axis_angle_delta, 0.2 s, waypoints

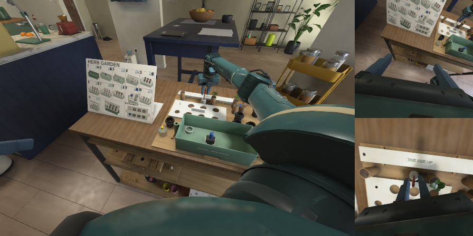R 565 -582 90, 15 -9 -98, -51 -86 1, 22. L 429 149 319, 50 -51 -70, -71 -71 1, 110. Base. Head -35 44. Camera 97 -48 531, 59 -42 -69, -58 -82 0

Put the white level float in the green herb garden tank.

right position: 0.0 0.0 -0.6; rotation: 0.09 -0.01 1.00 0.5; gripper: 0.0
left position: 0.0 0.0 0.0; rotation: 0.60 0.64 0.47 0.9
base: 0.0 0.0 0.0
